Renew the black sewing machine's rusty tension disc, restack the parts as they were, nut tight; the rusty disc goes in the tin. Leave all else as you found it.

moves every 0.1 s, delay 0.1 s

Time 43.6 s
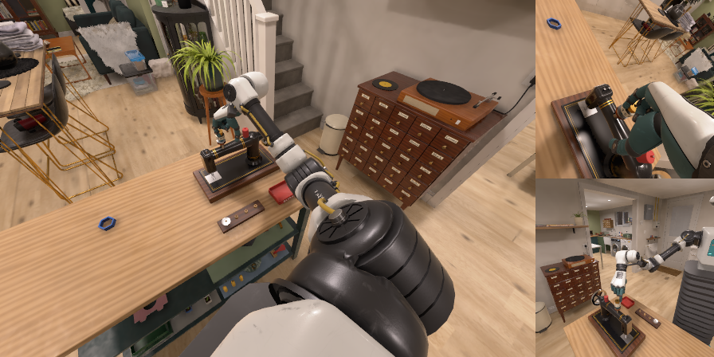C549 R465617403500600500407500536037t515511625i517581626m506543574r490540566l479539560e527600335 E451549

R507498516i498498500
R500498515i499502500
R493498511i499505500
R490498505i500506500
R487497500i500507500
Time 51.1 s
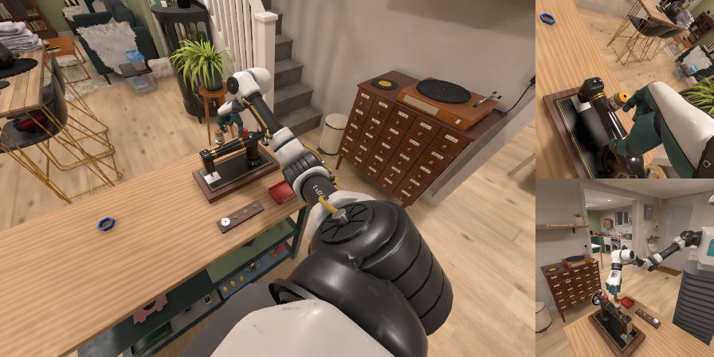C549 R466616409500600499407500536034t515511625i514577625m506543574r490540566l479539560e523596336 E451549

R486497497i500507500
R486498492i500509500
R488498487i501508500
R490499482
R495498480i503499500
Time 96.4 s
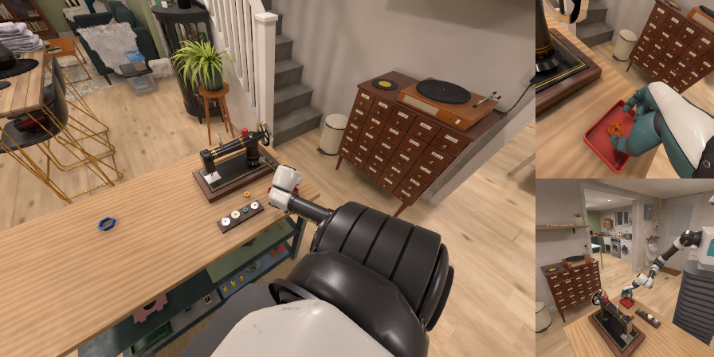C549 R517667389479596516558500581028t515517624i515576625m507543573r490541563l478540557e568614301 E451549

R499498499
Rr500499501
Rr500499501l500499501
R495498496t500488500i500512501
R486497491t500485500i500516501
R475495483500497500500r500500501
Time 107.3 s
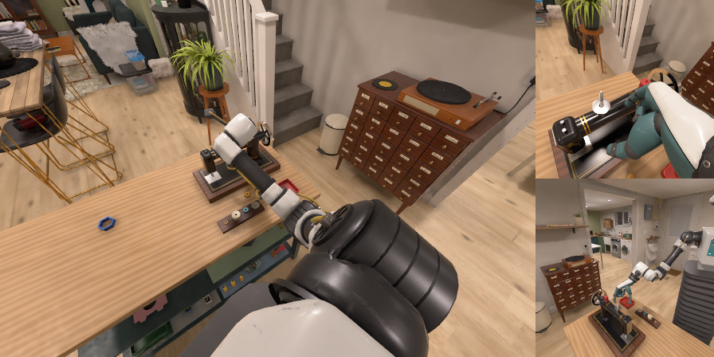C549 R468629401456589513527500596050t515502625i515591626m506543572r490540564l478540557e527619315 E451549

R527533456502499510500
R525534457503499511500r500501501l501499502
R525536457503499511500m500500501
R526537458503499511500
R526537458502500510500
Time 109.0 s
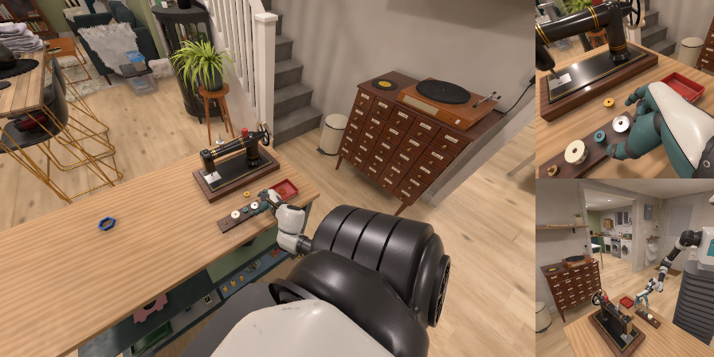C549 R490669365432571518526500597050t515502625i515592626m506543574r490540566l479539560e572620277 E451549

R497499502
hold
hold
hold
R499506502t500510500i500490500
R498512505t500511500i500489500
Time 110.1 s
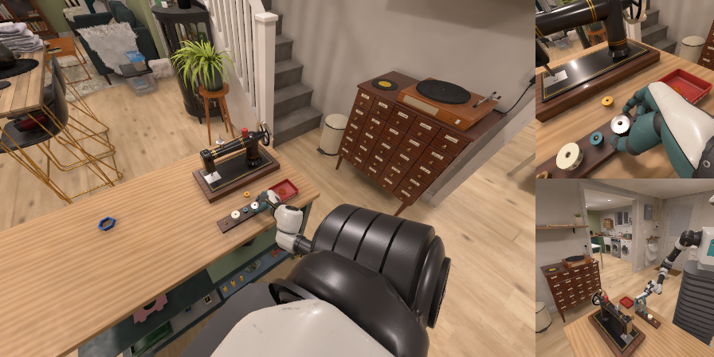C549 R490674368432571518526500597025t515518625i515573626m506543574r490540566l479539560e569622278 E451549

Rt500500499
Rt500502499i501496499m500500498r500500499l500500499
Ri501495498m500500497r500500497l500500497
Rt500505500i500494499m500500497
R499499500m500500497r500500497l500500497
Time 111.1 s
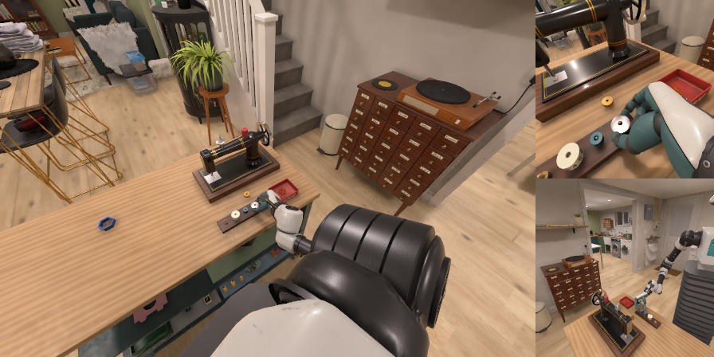C549 R490673368432571518526500597018t515522624i515566626m507543569r490541561l478540555e570622278 E451549

R493451507
R487447514500502500500
R480447521500505500500
R475448527500507500500
R473451530500508500500
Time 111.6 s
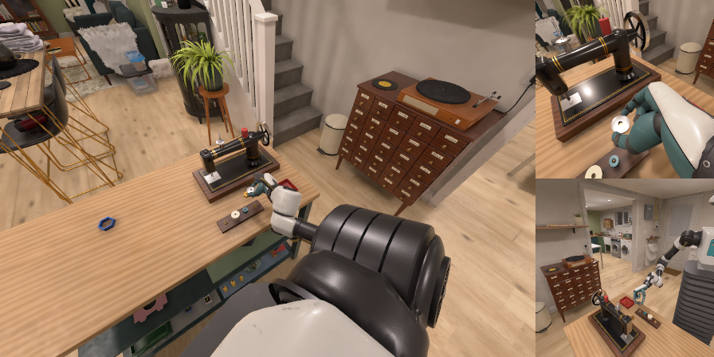C549 R485651373432571520528500596018t515522624i515566626m507543569r490541561l478540555e573617288 E451549

R472452531500509500500
R472452531500509500500
R472451531501509500500
R472452531501509499500
R471456533500509499500
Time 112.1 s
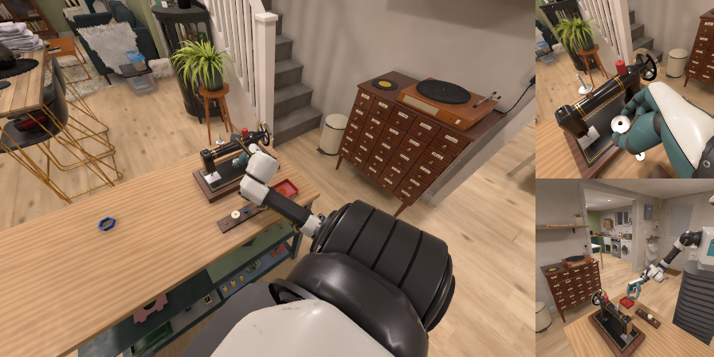C549 R473628388435570529541500591018t515522624i515566626m507543569r490541561l478540555e551623301 E451549

R469461537500508500500
R469472540
R470483540501503500500
R479498530
R487506518
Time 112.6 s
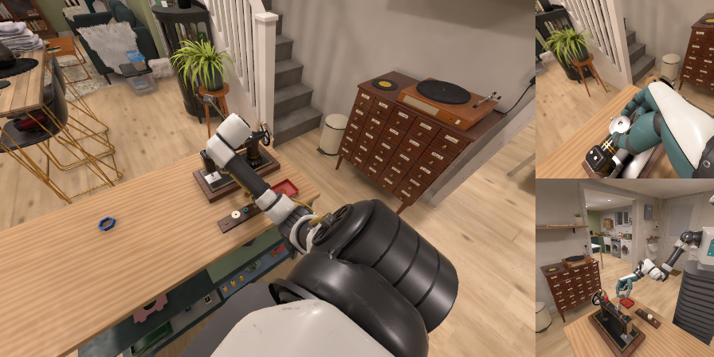C549 R459613406439571535550500586018t515522624i515566626m507543569r490541561l478540555e521620313 E451549

R496508506
hold
hold
hold
hold
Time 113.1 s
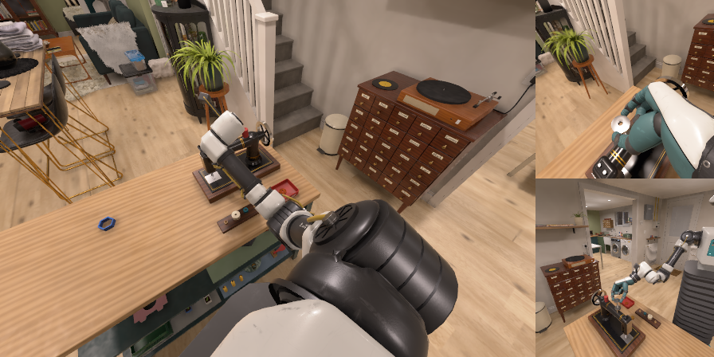C549 R456615411439571536551500586018t515522624i515566626m507543569r490541561l478540555e516619314 E451549

hold
hold
R501497497
hold
hold
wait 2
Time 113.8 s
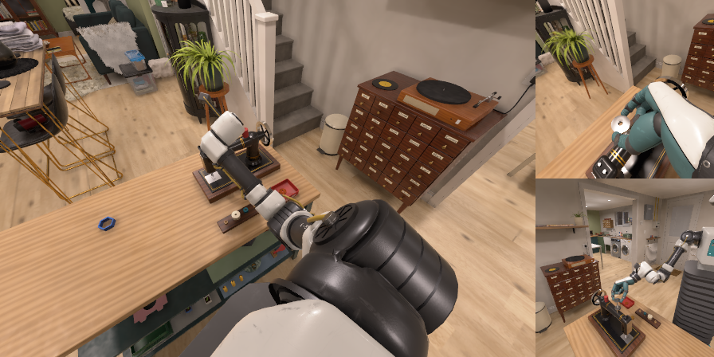C549 R456615410439571536551500586018t515522624i515566626m507543569r490541561l478540555e516619314 E451549

R501500498
R501502498
R501504498
R501504499
R500505498
R500504498
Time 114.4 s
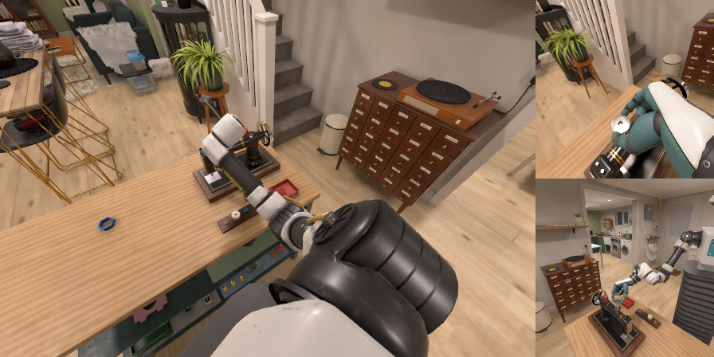C549 R456617410439571536551500586018t515522624i515566626m507543569r490541561l478540555e517619313 E451549

R500504498
R500504499
R500504499
R500504498
R500504498
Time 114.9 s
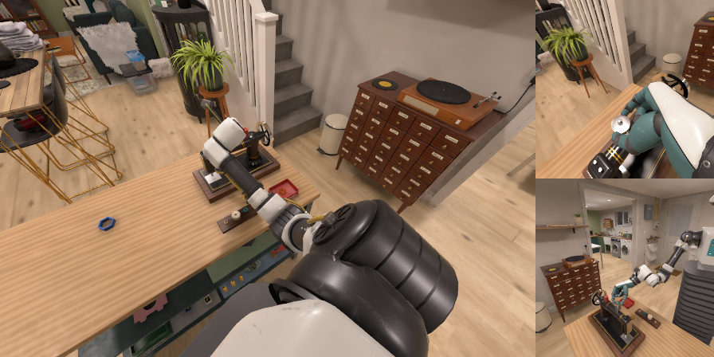C549 R456620410439571536551500586018t515522624i515566626m507543569r490541561l478540555e517620312 E451549

R500504498
R500504499
R500504499
R500504499
R500504498
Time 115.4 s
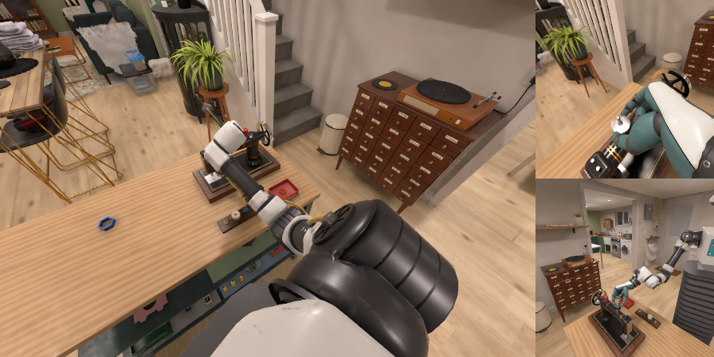C549 R456623410439571536551500586018t515522624i515566626m507543569r490541561l478540555e518621311 E451549

R501504498
R501504498
R500504499
R500503499
R500502498
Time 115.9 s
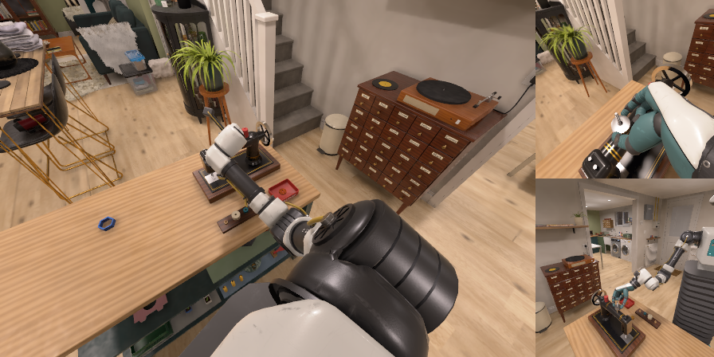C549 R456626410439571536551500586018t515522624i515566626m507543569r490541561l478540555e518621311 E451549

R500499498
hold
R500498499
hold
Rt500502500i500497499
R500497499t500501500i500500501
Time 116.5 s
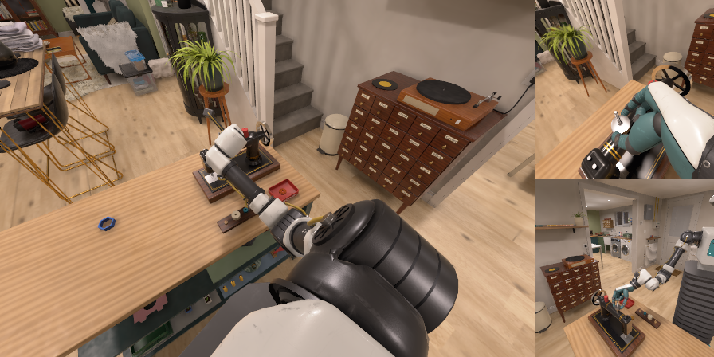C549 R456627410439571536551500586018t515522624i515566626m507543569r490541561l478540555e518621310 E451549

R500496499t500498500i500502500
R500495499t500496500i500504500
R504495495t500489500i500514499m500500501r500500501l500500501
R511495487t500486500i500518499m500500502r500500502l500499502
R520499477500499500500t500492500m500500504l501498503
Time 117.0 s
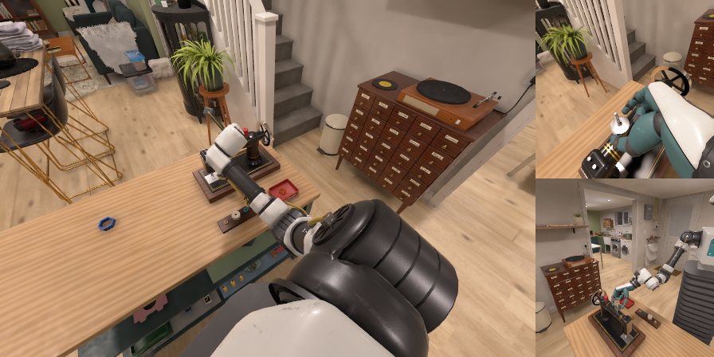C549 R457626410439571536551500586031t515514624i515576626m507543569r490541561l478540555e519621310 E451549

R528504466500497500500i500506500m500500504r500500502l501499503
R530512459500495500500i500501500r500500502
R525522455500493500500r500500502
R519530455500492500500l500500501
R515534455500491500500r500499501
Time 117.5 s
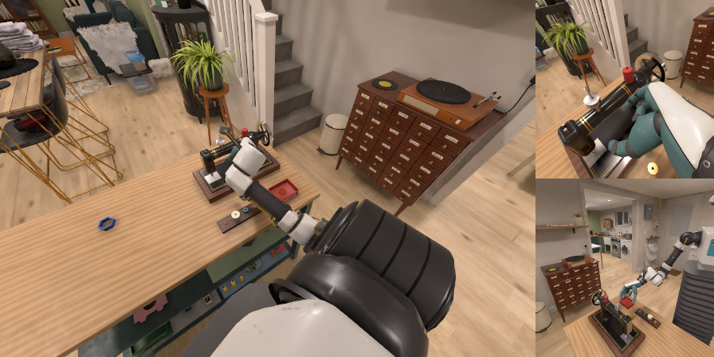C549 R469632393437571532545500589041t515508624i515585625m507543574r490541565l479539559e539626302 E451549

R514534455500491500500r500499501
R514535456499491500500
R515536456499491500500
R514536457500492500500
R512538461500493500500
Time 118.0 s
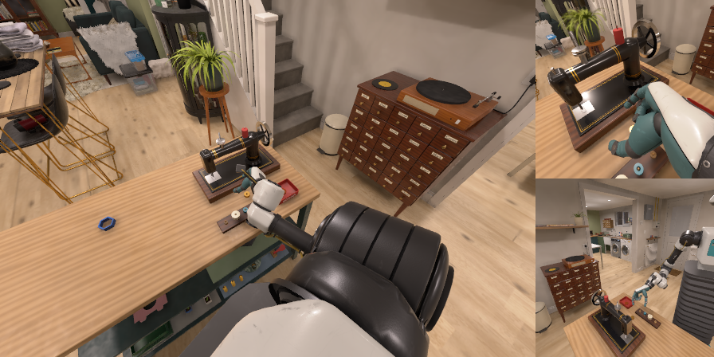C549 R477649371433571522532500595041t515509624i515585625m507543574r490540566l478539559e558626285 E451549

R509541470500495500500
R506539481500496500500
R502532490
R500519497
hold
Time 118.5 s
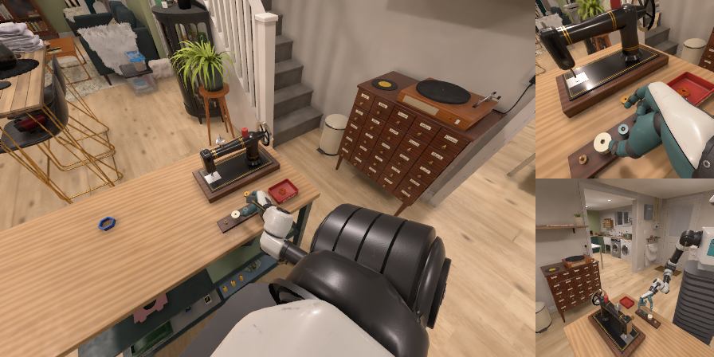C549 R480667360432571518525500597041t515509624i515585625m507543574r490540566l478539559e563626271 E451549

hold
hold
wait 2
R498499501
hold
R498500501
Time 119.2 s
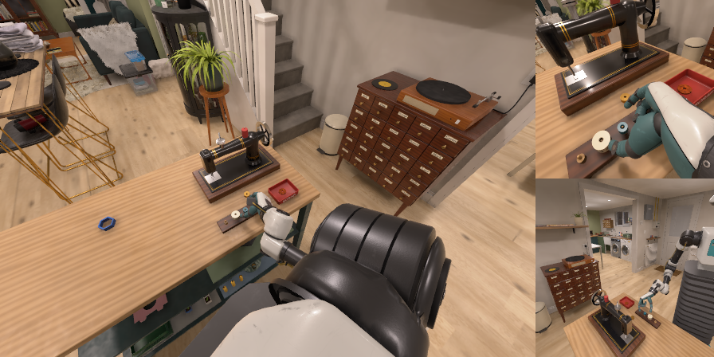C549 R480668361432571518525500597041t515509624i515585625m507543574r490540566l478539559e562626270 E451549

hold
hold
hold
R499505500t500511500i500487500
R499511501
R500513501t500511500i500488500
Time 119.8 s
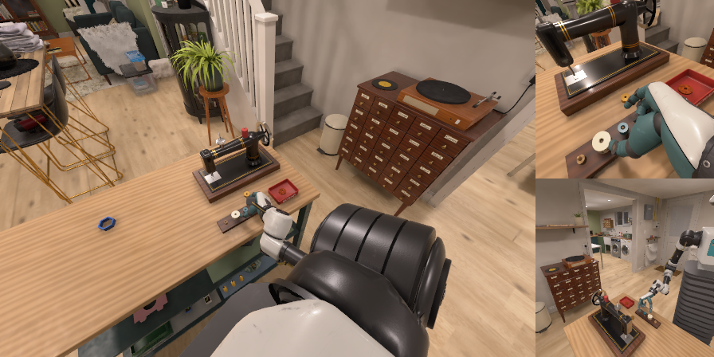C549 R480669361432571518525500597037t515511624i515582625m507543574r490540566l478539559e562627270 E451549

R500508501t500509500i500488500
R499503500t500509500i501488500
Rt500510500i501488500
Rt500511500i500495500
Rt500501499
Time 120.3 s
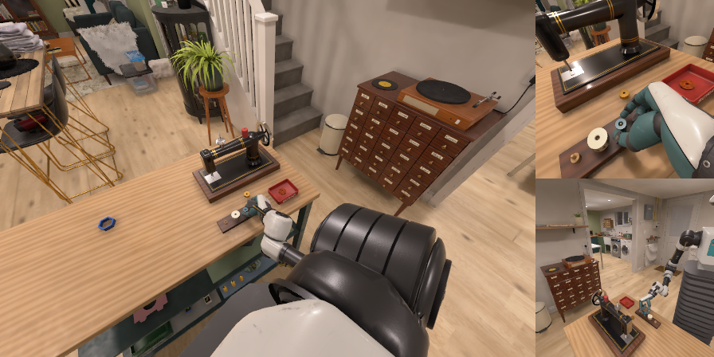C549 R480673361432571518525500597008t515528625i516561626m507543574r490540566l478539559e560627270 E451549

Rt500503498i501494498m500500499r500500498l501500499
Rm500500497r500500497l501500497
Rt501506499i501493498
R499497500m500500497r500500497l501500497
R499487500m500500497r500500497
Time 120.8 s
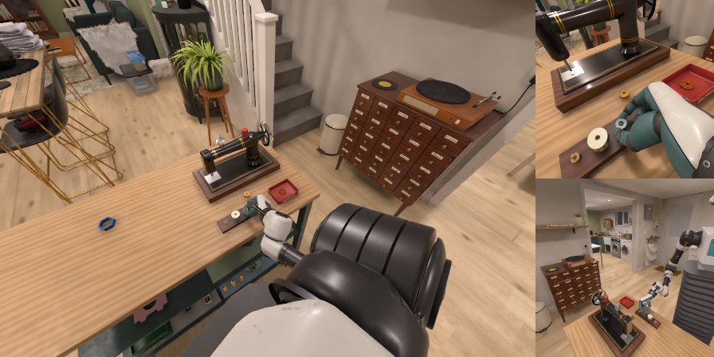C549 R480673361432571518525500597008t515529624i516559625m507543571r490540563l479539557e560627270 E451549

R499474500m500500497l500501498
R498460503
R496452508500501500500m500501498r500501499l500501499
R491448517500502500500
R487448526500504500500
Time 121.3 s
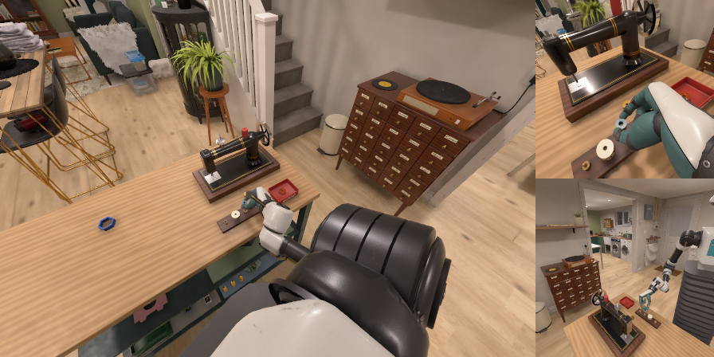C549 R480660363432571518526500597007t515529624i516559625m507544568r490540560l479540554e564625274 E451549

R484450533500507500500r500501499
R482451536500508500500
R482451537500509500500
R482451537500509500500
R483452537500510500500
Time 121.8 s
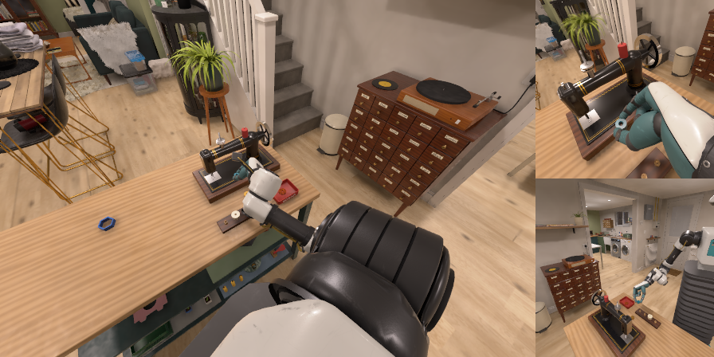C549 R473636378434570525536500593008t515529624i516559625m507545567r490541559l479540554e555626292 E451549

R482453537500510499500
R480456539500509499500
R477461541500507500500
R473472544501505500500
R473484542
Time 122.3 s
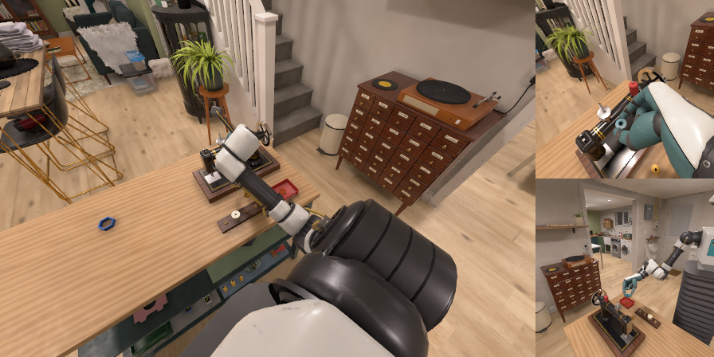C549 R464615397438571534549501587008t515529624i516559625m507545567r490541559l479540554e530623309 E451549

R478497531
R488506517
R495508505
hold
hold
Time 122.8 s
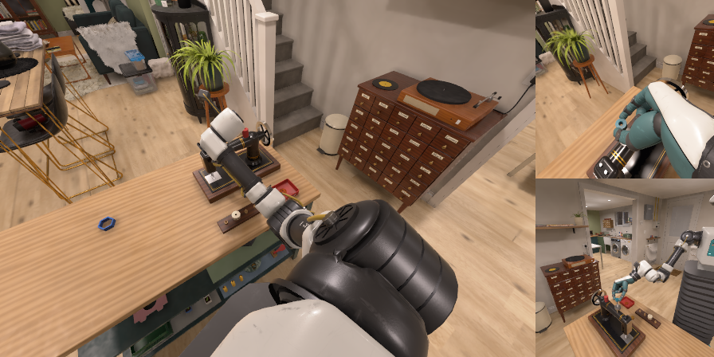C549 R456614410439571536551500586008t515529624i516559625m507545567r490541559l479540554e516618315 E451549

hold
R500499499
hold
hold
R502498498
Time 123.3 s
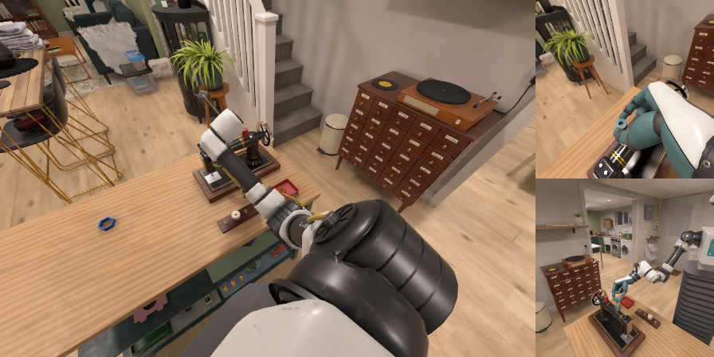C549 R456614411439571536551500586008t515529624i516559625m507545567r490541559l479540554e516618315 E451549

hold
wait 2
R500498498
R500500498
R500502497
R500503498
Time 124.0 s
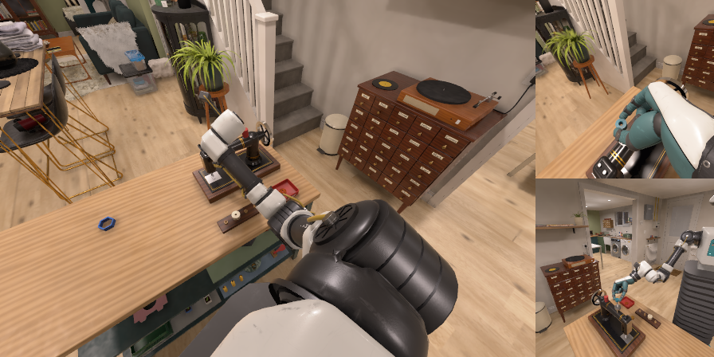C549 R456614410439571536551500586008t515529624i516559625m507545567r490541559l479540554e517618314 E451549

R500504498
R500504498
R499504498
R499504498
R500504499
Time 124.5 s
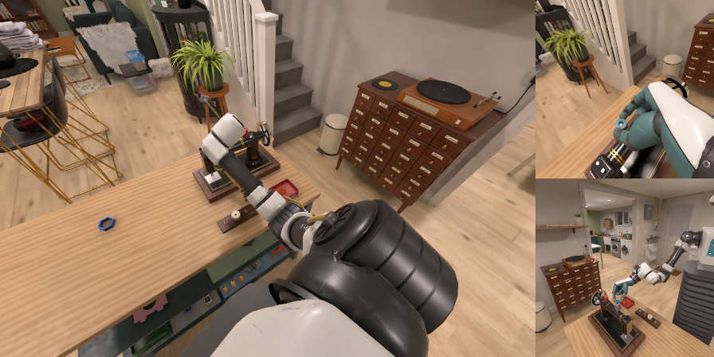C549 R456617410439571536551500586008t515529624i516559625m507545567r490541559l479540554e517619313 E451549

R501504498
R500504498
R500504498
R500504499
R500503499
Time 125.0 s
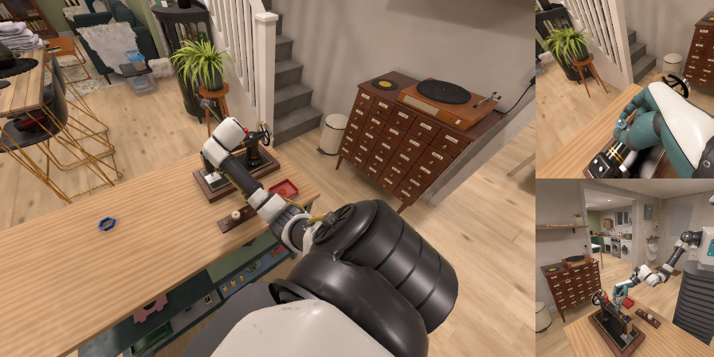C549 R456620410439571536551500586008t515529624i516559625m507545567r490541559l479540554e517620312 E451549

R500503499
R500504498
R500504498
R500504498
R500503499
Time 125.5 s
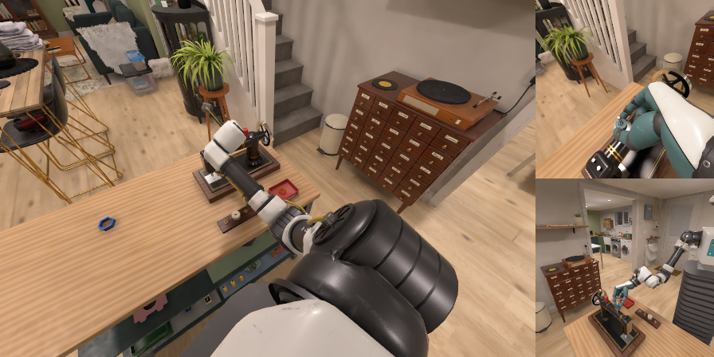C549 R456623410439571536551500586008t515529624i516559625m507545567r490541559l479540554e518621312 E451549

hold
hold
hold
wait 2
R500498498
hold
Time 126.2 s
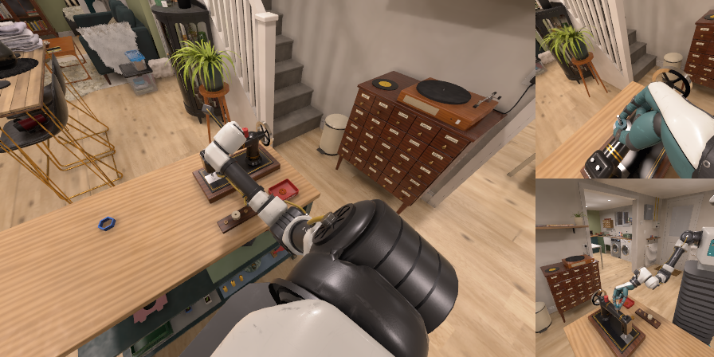C549 R456624410439571536551500586008t515529624i516559625m507545567r490541559l479540554e518621311 E451549

hold
R500497498t500503499i500497499
R500496498t499500500i500499500
R500495498t500498500i500502500
R501495497t500496500i499504500
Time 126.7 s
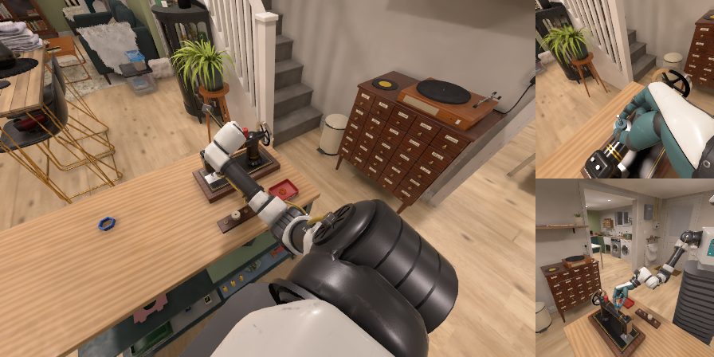C549 R456623410439571536551500586009t515528624i516560626m507545567r490541559l479540554e518621311 E451549

R508495491t501490500i500513500m500500502r500500502l500500501
R517497482t500479500i499524500r500500503l500500502
R525502469500497500500t500477500i500527500r500500503
R527509458500494500500t500485500m499499505r500500503l500500502
R521520452500490500500
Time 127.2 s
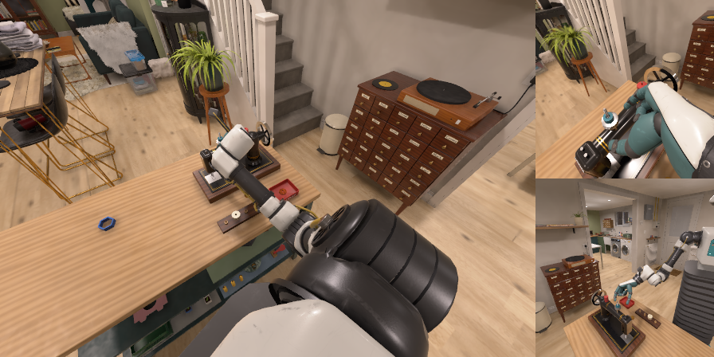C549 R463624402438571535549500587045t515506625i515587626m507545569r490541562l478540556e526623309 E451549

R514530450499487500500i500502500m500499504r500500502l500500502
R507535451499485500500m500500502r500500502
R505537451500485500500
R504537452500485500500r500499501l500499501
R505537453500485500500
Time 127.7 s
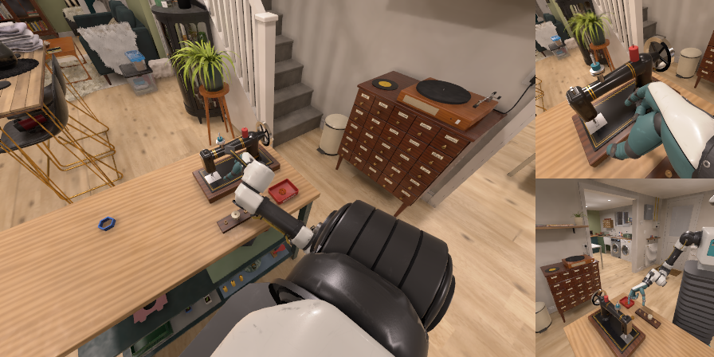C549 R469639379432571521529500596050t515502625i515592626m506544574r490541565l478540558e549627293 E451549

R505537453500485500500r500499501
R505538454500486500500l501500501
R503542461500489501500
R502543471500492501500
R501538484
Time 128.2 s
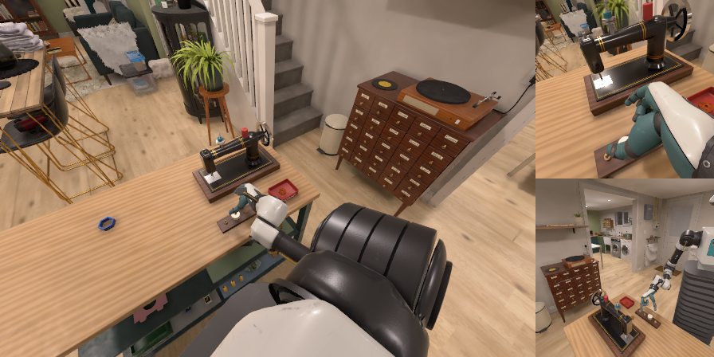C549 R471658357429570506508500600050t515503625i515592626m506544574r490540566l479539560e560627274 E451549

R500527493
R499515499
hold
hold
hold
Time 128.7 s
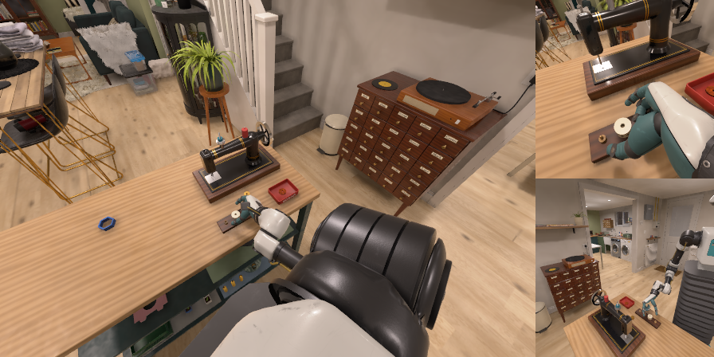C549 R471668354429570504505500600050t515503625i515592626m506544574r490540566l479539560e558628269 E451549

hold
hold
R498499500
R498500501
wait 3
R499505500t500505500i500495500
R499511501t500511500i500489500
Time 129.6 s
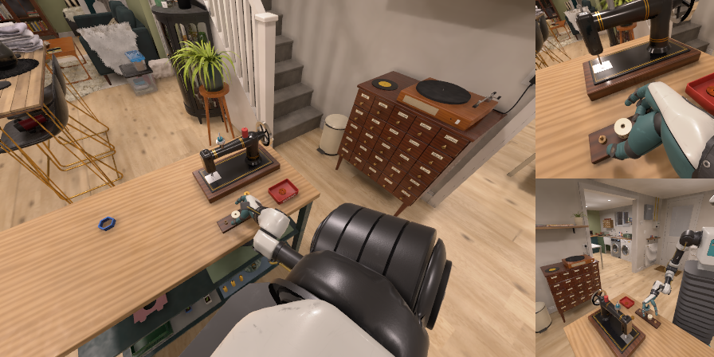C549 R471669355429570504505500600050t515503625i515592626m506544574r490540566l479539560e558628269 E451549

R499512501t500511500i500490500
R500508500t500510500i500490500
R500503500t500509500i500489500
Rt500509500i500488500
R499499500t500509500i500488500
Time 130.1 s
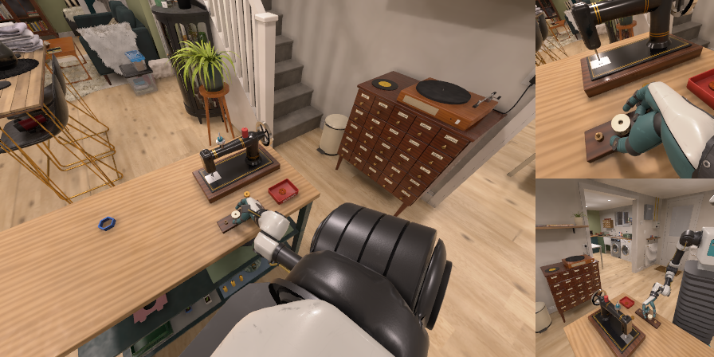C549 R472673355429570504505500600026t515518625i515574626m506544574r490540566l479539560e557629269 E451549

Rt500510500i500493500
Rt500501499i500496499
Rt500504498i501494498m500500498r500500498l500500498
Rm500500497r500500497
R499497500t501507499i501493499m500500497l500500497
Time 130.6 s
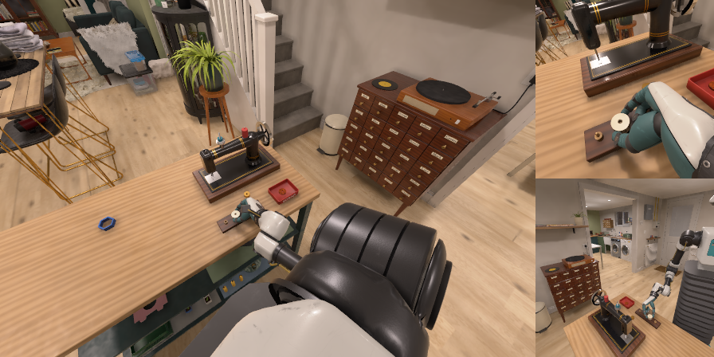C549 R471673355429570504505500600017t515523624i515566625m506544573r490540565l479539559e557629269 E451549

R499487499i500494499m500500497r500500497
R499475500m500500497r500500497l500500498
R498463503m500500497r500500497l500501498
R498456507
R496451516500502499500t500506499m500500498r499501498l500501498
